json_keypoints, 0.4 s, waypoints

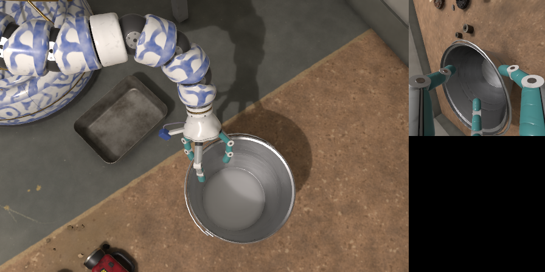R 746 -332 286, 22 -60 -77, 7 79 -60, 86, tips 0 -51 147, 45 26 147, -44 25 147. Camera 778 -511 1147, -6 28 -96, 98 19 0
{"arm": {"points": [719.1, -259.1, 378.0, 741.9, -373.7, 318.3, 749.6, -289.4, 254.0], "thumb": [0.0, -51.0, 146.8], "index": [44.7, 25.9, 146.6], "middle": [-44.0, 25.4, 146.5]}}

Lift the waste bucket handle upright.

{"arm": {"points": [727.2, -262.8, 406.7, 749.6, -377.2, 346.8, 757.3, -293.5, 282.9], "thumb": [0.0, -51.5, 146.8], "index": [43.9, 25.2, 146.5], "middle": [-44.2, 26.1, 146.6]}}
